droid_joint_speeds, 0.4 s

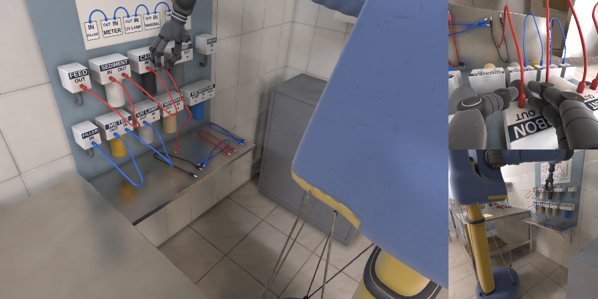R joints 93 26 -88 88 -70 3 63, 893 33 1218, 17 35 -92, -4 94 35, 16, tips 0 -21 176, 15 16 178, -15 19 177. Torso joints 894. Base. Camera -124 678 1644, 58 -58 -57, -69 -73 4

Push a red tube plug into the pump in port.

[0.00, 0.00, 0.00, 0.00, 0.00, 0.00, 0.00, 0.82, 0.000, -0.001, -0.001, 0.000, 0.001, -0.001, 0.000, 0.000, 0.000, 0.000, 0.000, 0.000, 0.000]
